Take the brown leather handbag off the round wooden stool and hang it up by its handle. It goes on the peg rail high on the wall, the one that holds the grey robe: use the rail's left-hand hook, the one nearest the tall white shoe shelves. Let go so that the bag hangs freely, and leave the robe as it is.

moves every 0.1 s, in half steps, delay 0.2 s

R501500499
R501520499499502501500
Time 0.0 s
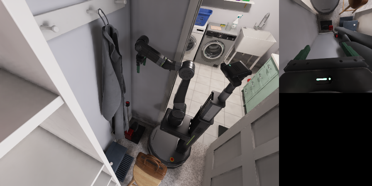C547 R508660471500600500457500410110e584626424

R500552497496506502497
R501580496494508500500
R504594493496510502497
R507600490497514503500
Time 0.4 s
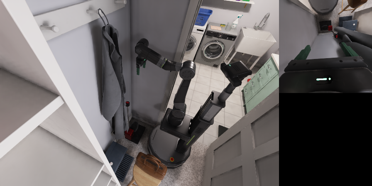C547 R508668470500600498454498411107e585626424

R509602490500514503497
R511602488503514503500
R512600484504514504497
R512600478504512504500
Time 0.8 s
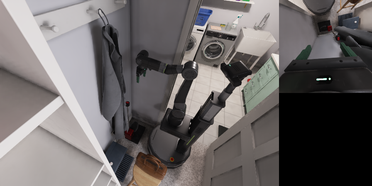C547 R509691468498600497446496416101e589626423

R510600474506512505497
R509598470506512508500
R506594464506510511497
R501592457506510511500
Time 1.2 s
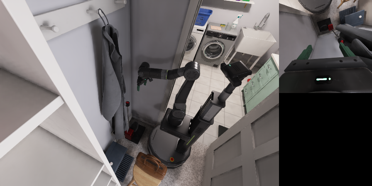C547 R511713463494600501438497422095e592625421

R499590450503508514497
R495586444501508517500
R492580435499508518497
R490574428495508520500
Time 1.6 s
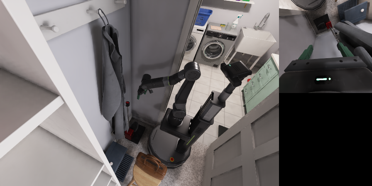C547 R512734454485599505433494426089e592625420

R487568423491508522497
R485562416488508525500
R482556410484508526497
R482548407480510525500
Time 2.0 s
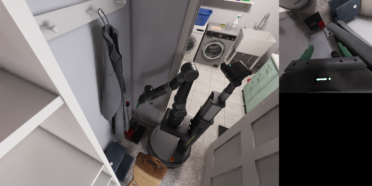C547 R509750437471596503430481431083e587626419

R483540406475510524497
R482530407473510524500
R482524407471510522497
R484516409470508521500
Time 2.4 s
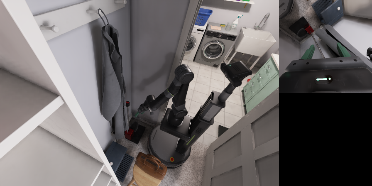C547 R506760420456589493431461440077e577627415

R484508411468506520497
R487504414465504517500
R487502420465502514497
R486498424464500513500
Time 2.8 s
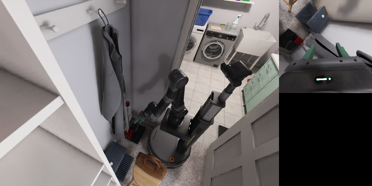C547 R502764398440576476436436458071e566631407

R487494428464498513497
R490492431464496510500
R495490435465492508497
R498488441465490506500
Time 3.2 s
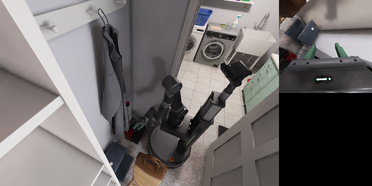C547 R499763382434562458442422477065e556636398

R502488445465488503497
R506486449466484501500
R511486453466482501497
R517486458466482499500
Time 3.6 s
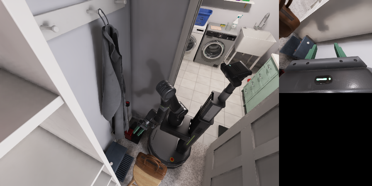C547 R499761370435548441445417492059e546642392

R521484462469480496497
R527482468470478494500
R531482472470478494497
R536480476471478493500
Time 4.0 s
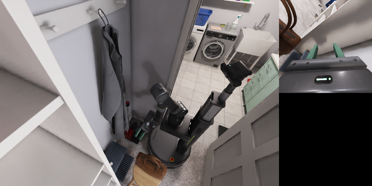C547 R504758360447531421443418506053e537649391

R537478480471476493500
R542476484471476493500
R546476485474476493500
R548472487474476493500
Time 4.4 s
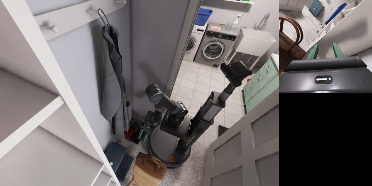C547 R512753354463515408437424513050e529654395

R551472489473476491500
R552470494474474490500
R554468495474474490500
R554468495476476491500
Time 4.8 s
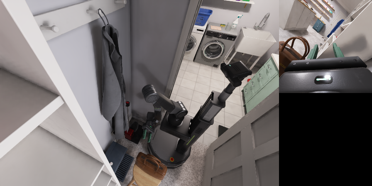C547 R522747351480498402429432516050e523659398

R549472494477478492500
R542474495480482492500
R537478496484484494500
R527486497489490498500
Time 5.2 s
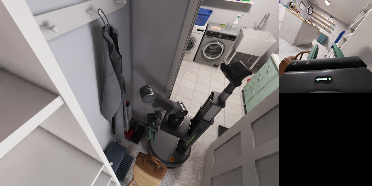C547 R533741350496481402422440514050e519663400

R511494500493496499500
hold
hold
hold
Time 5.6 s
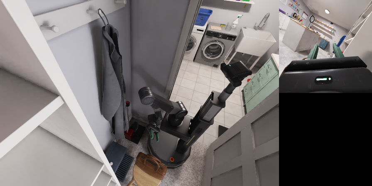C547 R537738349501474403419443514050e517666399

hold
hold
R503498503
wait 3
R501502501
R501512501e501512501
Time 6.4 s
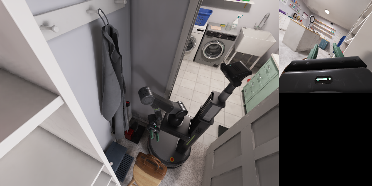C547 R538738349502474403419443514050e517666399

R501526501e504524501
R501538501e504536501
R501548501e497548500
R501556501e489558498
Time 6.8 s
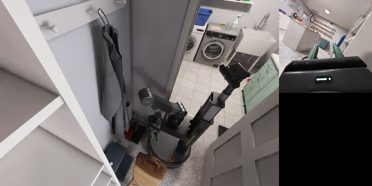C547 R537743349502474403419443514050e517669399

R501552501e493554499
R501544501e500542500
R503542500e503540500
R503544500e500542500
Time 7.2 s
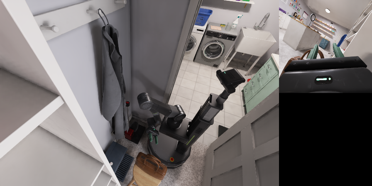C547 R537754349502474403419443514050e515681399

R501544501e501542501
R501542501e501542501
R501542501e501542501
R501542501e501540501
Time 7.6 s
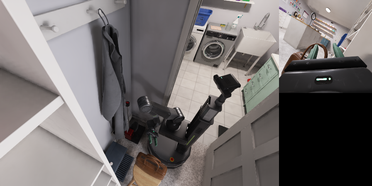C547 R538764349502474403419443514050e515691399

R501534501e509532502
R501522501e511518502
Re504506501
hold
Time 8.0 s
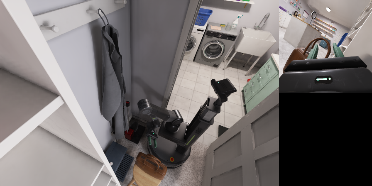C547 R537773349502474403419443514050e516700399

hold
hold
hold
R494500480500506500500
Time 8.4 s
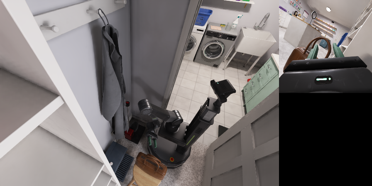C547 R538773350502474403419443514050e517700400

R487500461500514500500
R482500446501520501500
R476500440500522500500
R474500440500524500500
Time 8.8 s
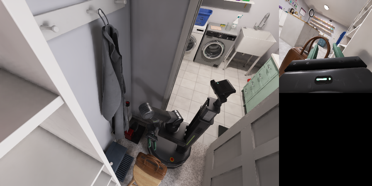C547 R535773344495475403420443519050e519701391

R471500443500524500500
R474496449500520500500
R477496457499514499500
R482498467499508499500
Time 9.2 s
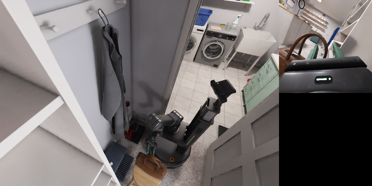C547 R529773331480475405425442531050e533700367

R488500475500504500500
R494500486
hold
hold
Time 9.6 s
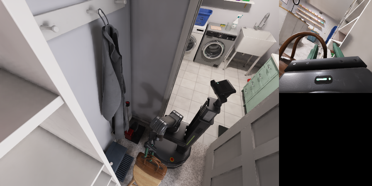C547 R526773324475474407426443535050e540699360

R501500501500500500497
hold
hold
R500498503500500500497
hold
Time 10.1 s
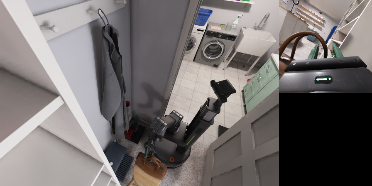C547 R525773324475475407426443535047e541699359

R500498500500500500497
hold
R501500501500500500497
hold
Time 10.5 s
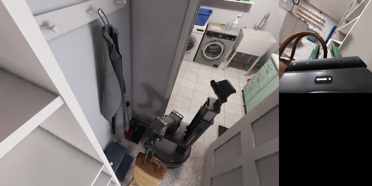C547 R525773323475475407426443535041e541699359

R500498503500500500497
hold
R501500501500500500497
R501500501
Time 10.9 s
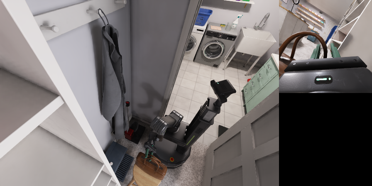C547 R525773324475475407426443535035e541699359

R500498500500500500497
hold
R501500501500500500497
hold
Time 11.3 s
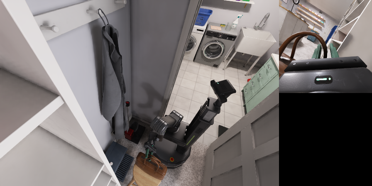C547 R525773323475475406426443535029e541699359

R500498503500500500497
hold
R501498501499500501497
hold
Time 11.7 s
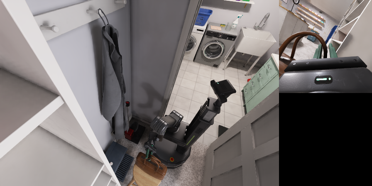C547 R525773324475475406426443535023e541699360

R500500500500500500497
hold
R500500503500500500497
hold
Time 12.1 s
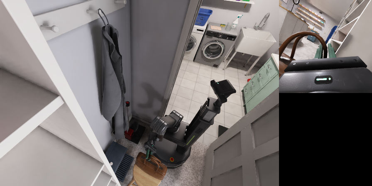C547 R525773324475475407426443535017e541699359

R500498503500500500497
hold
hold
R500496500
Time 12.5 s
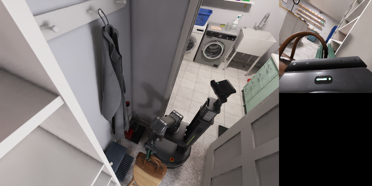C547 R525773324475475407426442535014e541699359

hold
hold
hold
R501494501
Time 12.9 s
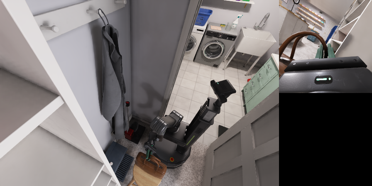C547 R525774324475475406426442535014e541699359

R501488501e504492498
R501480501e503484497
R501474501e503478497
R500466500e504468498
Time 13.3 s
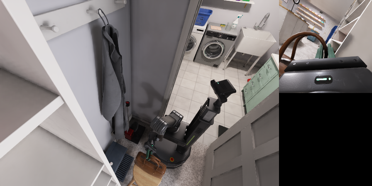C547 R525772324475475406427442535014e541698360

R500456500497500497500e506460500
R500450500e507454501
R501448501e510448507
R500452503e509452505
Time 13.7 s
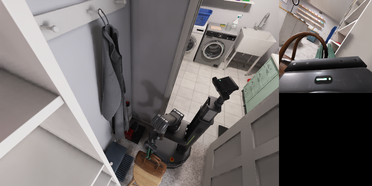C547 R525765323475475407426442535014e541691360

R500460503e503462500
R500464500e501464496
R500462500e501464496
R501460501e501460499
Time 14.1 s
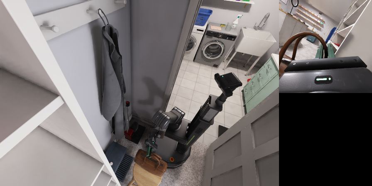C547 R525755324475475407426442535014e542682361

R501460501e501460499
R501460501e501462499
R501460501e501462499
R501460501e501462499
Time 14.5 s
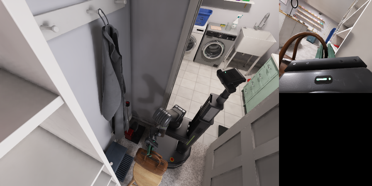C547 R525747324475475407426442535014e542674361

R500458500e503460500
R499458501e503460500
R500458503e503460500
R501458501e503460500
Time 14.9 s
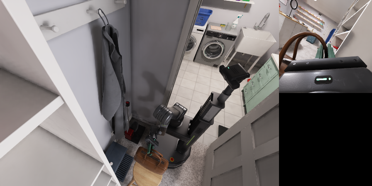C547 R525739323475475407426442535014e542666361

R501458501e504460498
R501462501e501464496
R501462501e500464497
R500460500e501460499
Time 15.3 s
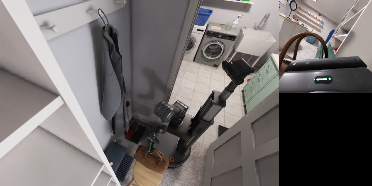C547 R525731324475475407426442535014e542657361

R500458500e503460500
R500458503e503460500
R500460503e503460500
R501460501e503462500
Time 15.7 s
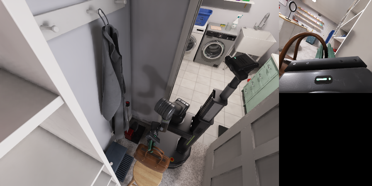C547 R525723323475475407426442535013e542649361

R501460501e504462498
R501460501e503462497
R501460501e501460499
R501462501e500462497
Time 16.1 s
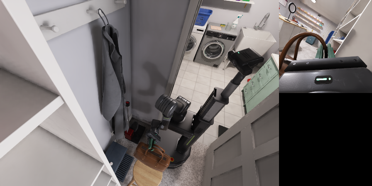C547 R525715324475475407426442535013e542641361

R501462501e501462499
R500460503e503462500
R500458503e504460501
R501460501e501462499
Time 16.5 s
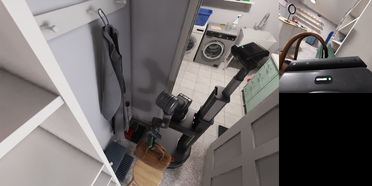C547 R525707323475475407426442535013e542634361

R501460501e503460497
R500460500e503462497
R501460501e501462499
R501464501e498466496
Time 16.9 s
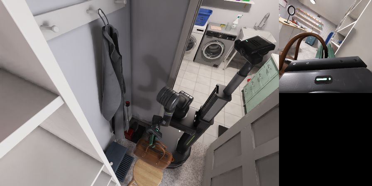C547 R525700324475475407426442535013e542625361

R501472501e494474492
R500480503e495482493
R500486503e498492496
hold
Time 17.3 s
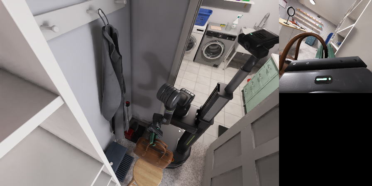C547 R525693323475475407426442535013e541619360

hold
R501496501
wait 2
R497472503499504499500
R493446505499510499500
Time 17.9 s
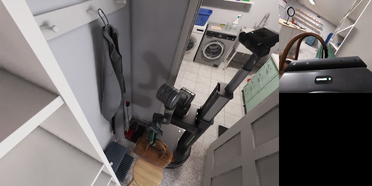C547 R525692324475475407426442535013e541618359

R490430507499512499500
R486422509497514497500
R481412512497520497500
R478402512499522499500
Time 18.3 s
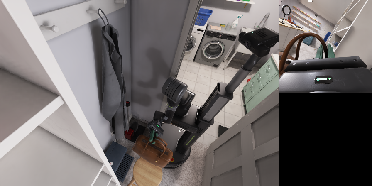C547 R524684324470475408428442539013e549608364

R475394515497526500500
R471390517496528499500
R468390517496530499500
R465390520496532499500
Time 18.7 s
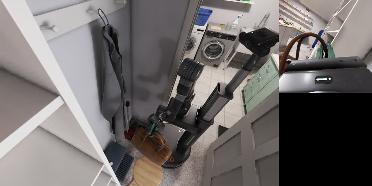C547 R519667326457475413434443549013e569590382

R465390520496532499500
R464392521496534499500
R466394523497534500500
R466398523497532500500
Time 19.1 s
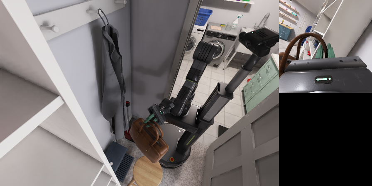C547 R512644330438474426447444564013e591580406

R466404523496530499500
R467408521496530499500
R468410523497530500500
R467410524497530500500
